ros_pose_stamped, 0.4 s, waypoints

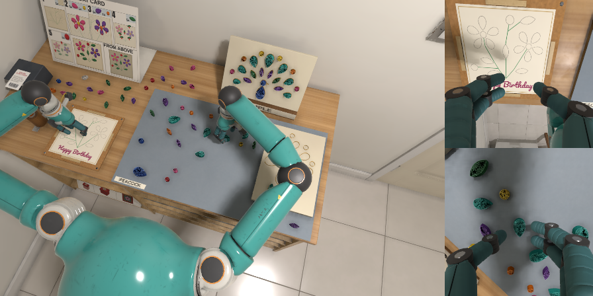R 566 -130 862, -1 0 -100, -88 48 1, 34, tips 0 -26 146, 12 25 147, -12 25 147. L 394 384 912, 1 0 -100, 0 -100 0, 40, tips 0 29 145, 12 -28 147, -12 -28 147. Base. Camera 102 -242 1812, 39 11 -92, 29 -96 1
right_pose: {position: {x: 0.5661, y: -0.1304, z: 0.8615}, orientation: {x: 0.512, y: -0.859, z: -0.004, w: 0.003}}
right_gripper: {position: 0.0339}
right_thumb: {thumb_x: 0.0000, thumb_y: -0.0263, thumb_z: 0.1460}
right_index: {index_x: 0.0115, index_y: 0.0248, index_z: 0.1471}
right_middle: {middle_x: -0.0115, middle_y: 0.0247, middle_z: 0.1470}
left_pose: {position: {x: 0.3937, y: 0.3844, z: 0.9115}, orientation: {x: -1.000, y: 0.000, z: -0.005, w: 0.001}}
left_gripper: {position: 0.0400}
left_thumb: {thumb_x: 0.0000, thumb_y: 0.0293, thumb_z: 0.1454}
left_index: {index_x: 0.0115, index_y: -0.0278, index_z: 0.1468}
left_middle: {middle_x: -0.0115, middle_y: -0.0278, middle_z: 0.1468}
base: {forward: 0.0000, left: 0.0000, turn_left: 0.000}

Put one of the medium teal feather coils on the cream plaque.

right_pose: {position: {x: 0.5675, y: -0.1267, z: 0.8543}, orientation: {x: 0.512, y: -0.859, z: -0.005, w: 0.001}}
right_gripper: {position: 0.0344}
right_thumb: {thumb_x: 0.0000, thumb_y: -0.0264, thumb_z: 0.1459}
right_index: {index_x: 0.0115, index_y: 0.0250, index_z: 0.1470}
right_middle: {middle_x: -0.0115, middle_y: 0.0248, middle_z: 0.1470}
left_pose: {position: {x: 0.3936, y: 0.3843, z: 0.9121}, orientation: {x: -1.000, y: 0.000, z: -0.001, w: 0.000}}
left_thumb: {thumb_x: 0.0000, thumb_y: 0.0296, thumb_z: 0.1457}
base: {forward: -0.0004, left: -0.0001, turn_left: 0.000}
